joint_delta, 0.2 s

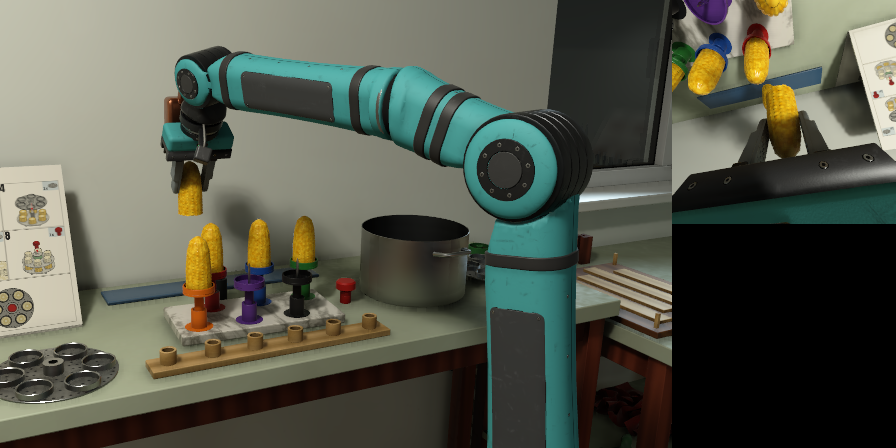R joints -20 0 87 -13 65 26, 732 199 248, 50 -3 -86, 6 100 0, 41. Camera -492 639 505, 83 -50 -24, -51 -86 3

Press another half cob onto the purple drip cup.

R513433572506494487490
